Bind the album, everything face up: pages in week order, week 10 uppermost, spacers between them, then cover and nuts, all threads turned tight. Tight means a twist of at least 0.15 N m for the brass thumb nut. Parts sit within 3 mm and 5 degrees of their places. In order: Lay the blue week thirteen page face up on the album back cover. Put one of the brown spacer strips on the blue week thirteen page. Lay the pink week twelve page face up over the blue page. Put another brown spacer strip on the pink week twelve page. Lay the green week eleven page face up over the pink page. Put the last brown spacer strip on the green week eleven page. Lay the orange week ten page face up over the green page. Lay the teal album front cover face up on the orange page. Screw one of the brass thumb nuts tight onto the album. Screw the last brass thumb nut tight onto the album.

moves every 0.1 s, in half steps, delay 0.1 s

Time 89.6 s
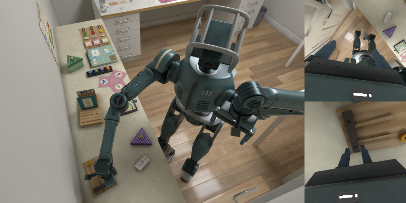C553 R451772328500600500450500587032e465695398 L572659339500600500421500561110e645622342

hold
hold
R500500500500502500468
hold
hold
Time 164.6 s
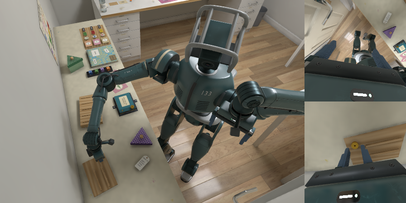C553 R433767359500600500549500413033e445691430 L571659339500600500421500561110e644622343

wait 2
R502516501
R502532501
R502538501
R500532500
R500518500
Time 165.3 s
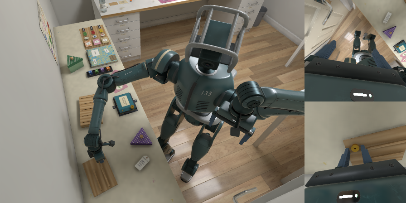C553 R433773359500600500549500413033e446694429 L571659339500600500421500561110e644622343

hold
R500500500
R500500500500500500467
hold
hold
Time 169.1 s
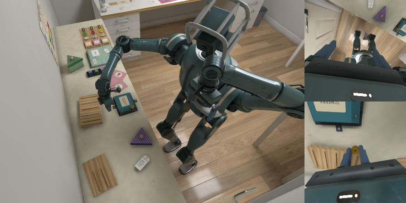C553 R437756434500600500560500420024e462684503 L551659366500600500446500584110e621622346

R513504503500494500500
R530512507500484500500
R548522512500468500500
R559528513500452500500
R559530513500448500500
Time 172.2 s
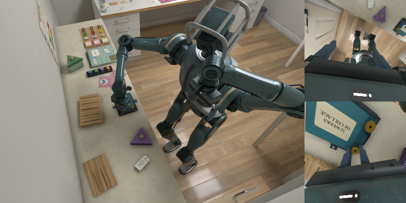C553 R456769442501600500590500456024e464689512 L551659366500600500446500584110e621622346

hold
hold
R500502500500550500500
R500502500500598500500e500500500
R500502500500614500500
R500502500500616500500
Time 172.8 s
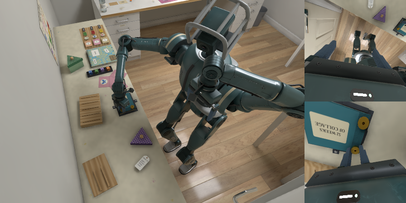C553 R456769442500600500560500420024e465689512 L551659366500600500446500584110e621622346

R500502500500616500500
R500502500501616498500
R498502499501616498500
R498502499500616500500
R500502500500616500500e502506501
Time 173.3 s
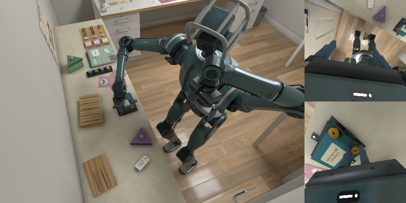C553 R456770442500600501447500415024e465692512 L551659366500600500446500584110e621622346

R498502499498616499500
R498502499498614499500
R498502499498616499500
R498502499498616499500e502504501
R498502499498616499500
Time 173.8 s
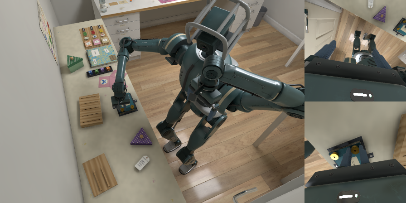C553 R457770442500600500400500509024e466694513 L551659366500600500446500584110e621622346

R498502499500616497500
R498502499498616499500
R498502499498616499500
R498502499498616499500e502506501
R498502499498616499500
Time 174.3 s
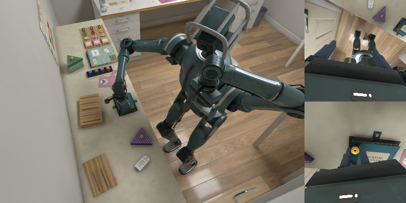C553 R457770442500600501453499588024e466696513 L551659366500600500446500584110e621622346

R498502499498616499500
R498502499498616499500
R498500499498616499500
R498500499498614499500e503508503
R498502499500614500500
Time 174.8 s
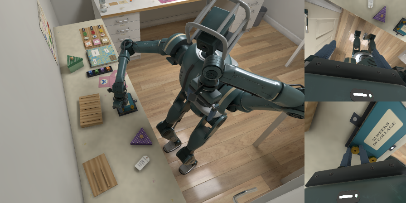C553 R457770442500600501557499582024e467699514 L551659366500600500446500584110e621622346

R498500499500616500500
R498500499500608500500
R498500499500568500500e500500500
hold
R498500499500504500500
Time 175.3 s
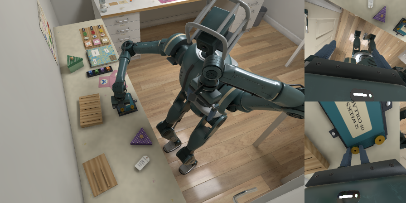C553 R457770442500600501599500512024e468701514 L551659366500600500446500584110e621622346

hold
hold
R498500499500500500510
hold
hold
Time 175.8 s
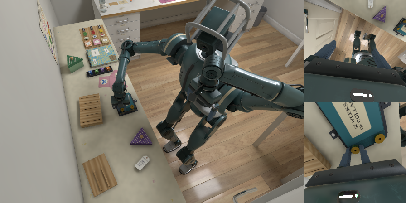C553 R456770441500600501599500511034e468701514 L551659366500600500446500584110e621622346

hold
R502500501500490500500
R500500500500452500500
R499500502500410500500
R500500500500392500500
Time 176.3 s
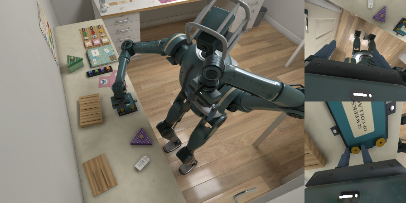C553 R456770442500600501584499555034e467700514 L551659366500600500446500584110e621622346

R500500500499388502500
R500500500499388502500
R500500500500388500500e496486499
R500500500500388500500
R500500500499388502500
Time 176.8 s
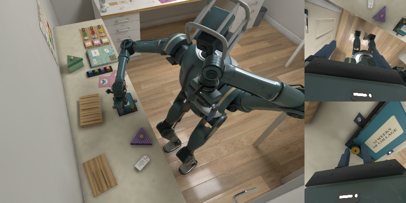C553 R456770441500600500503500600034e467697514 L551659366500600500446500584110e621622346

R502500501500388500500
R500498500502388501500
R500500500500388503500e495486496
R500500500499388502500
R500500500500388500500
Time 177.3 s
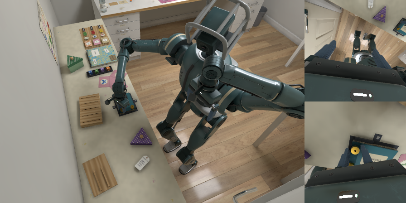C553 R456770441500600500414500551034e466695513 L551659366500600500446500584110e621622346

R500500500500388500500
R500500500500388500500
R500500500500388500500
R500500500500388500500
R500500500499388502500e497486497
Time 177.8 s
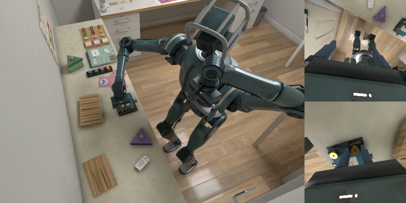C553 R456770442501600500414501450034e465693513 L551659366500600500446500584110e621622346

R500500500499388502500
R500500500502388501500
R500500500502388501500
R500500500500388500500
R500500500500388500500
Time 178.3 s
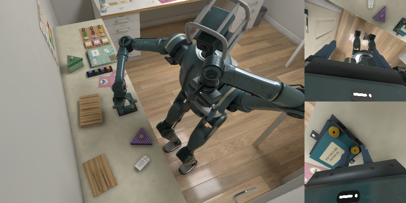C553 R456770442500600501502501400034e465691512 L551659366500600500446500584110e621622346

R500500500500396500500
R500500500500436500500
R500500500500478500500
hold
hold
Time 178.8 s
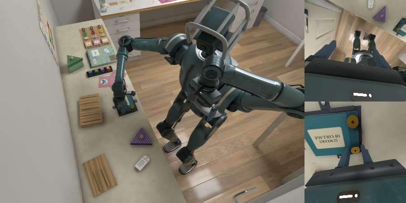C553 R456770442500600501550500413034e465691512 L551659366500600500446500584110e621622346

R500500500500500500466
hold
hold
hold
R500500500500508500500e498494499
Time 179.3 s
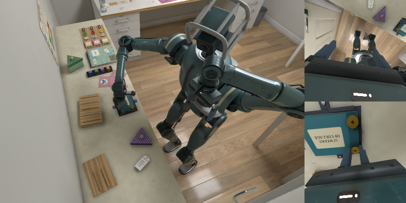C553 R456770442500600501550500413023e465691512 L551659366500600500446500584110e621622346

R500500500500548500500e498494499
R500500500500590500500
R500502500500608500500
R500502500500610500500
R500502500498612499500
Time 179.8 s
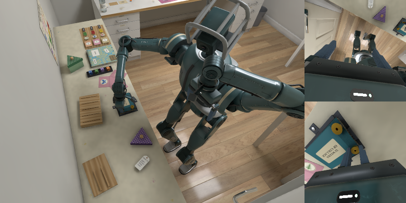C553 R456770442500600501475501403023e465691512 L551659366500600500446500584110e621622346

R500502500498612499500
R500502500500612500500
R500502500500612500500e502504501
R500502500498612499500
R500502500498612499500
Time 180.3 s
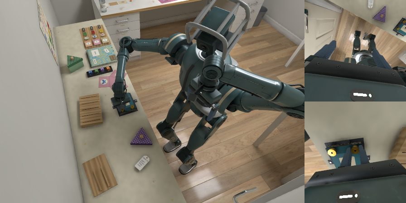C553 R457770442500600500403500474023e466693513 L551659366500600500446500584110e621622346

R500502500501612498500
R500502500501612498500
R500502500500612500500e500502500
R500502500500612500500
R500502500498612499500
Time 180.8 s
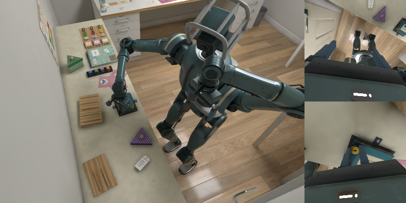C553 R457770442500600500431500572022e466695513 L551659366500600500446500584110e621622346

R500502500498612499500
R500502500498612499500
R500502500498612499500
R500502500500612497500
R498500499500612497500e501506498
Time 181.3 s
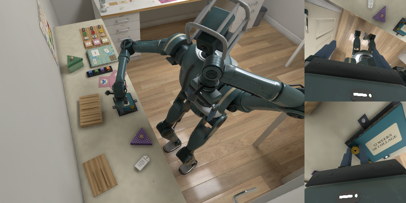C553 R457770442500600500539500592022e467699514 L551659366500600500446500584110e621622346

R498500499498612499500
R498500499500612500500
R498502499500612500500
R498500499500604500500e502506501
R498500499500564500500
